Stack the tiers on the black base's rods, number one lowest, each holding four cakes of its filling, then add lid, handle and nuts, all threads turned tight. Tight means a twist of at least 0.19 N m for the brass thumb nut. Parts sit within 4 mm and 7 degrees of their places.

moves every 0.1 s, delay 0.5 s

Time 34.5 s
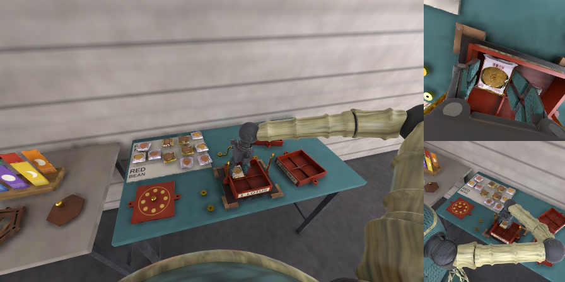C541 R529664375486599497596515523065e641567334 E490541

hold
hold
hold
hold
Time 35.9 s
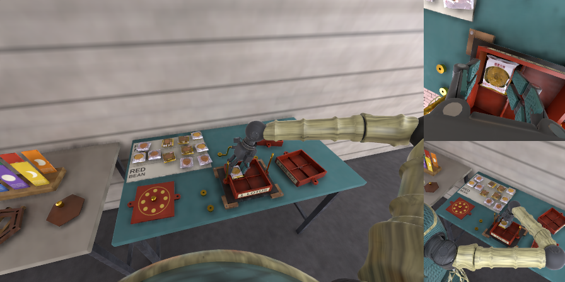C541 R527662374473596493594528522065e646570329 E490541

R470489533504499487506
R466495537503498486500
R466498538503498487513
R466501537
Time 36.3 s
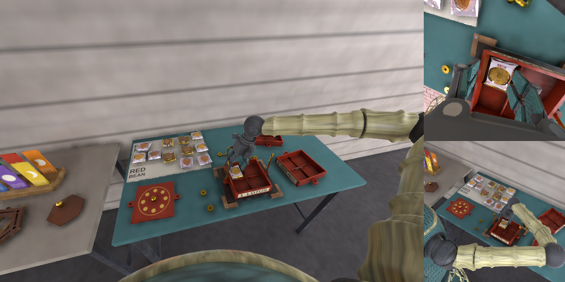C541 R524655376477597494595524522065e645568330 E490541

R466503536501499498500
R467505537501498499500e461508521
R466507537501498500500
R466510536
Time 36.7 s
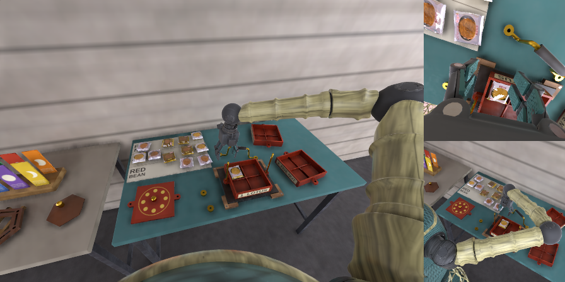C541 R512651391496600498597505525075e625559346 E490541

R467512535501499500500
R471516532501498500500
R475520527501498501500
R485519517
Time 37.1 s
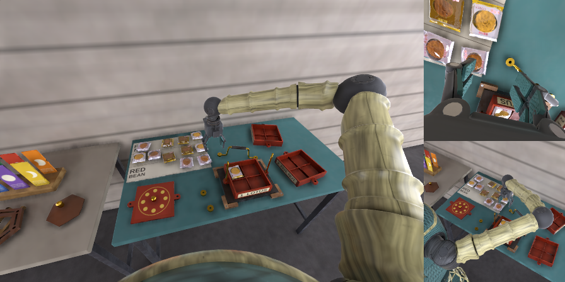C541 R497652407501600499596500528079e604558358 E490541

R495515507
R500508502
R500503500
hold
